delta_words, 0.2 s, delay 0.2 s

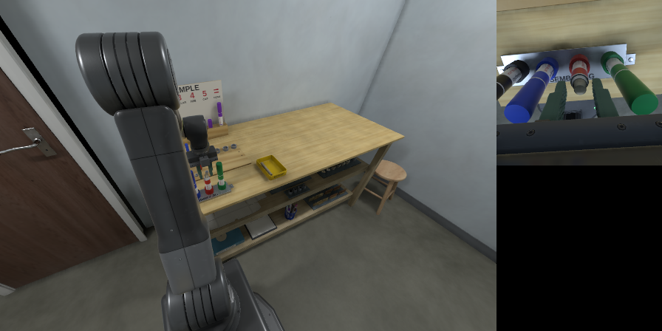R -181 527 560, 0 100 1, 90 0 44, 33. Base. Camera 1471, 0 65 76, 100 0 0

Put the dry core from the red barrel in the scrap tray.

R down 3 tipaway 0 close 22 B500500500
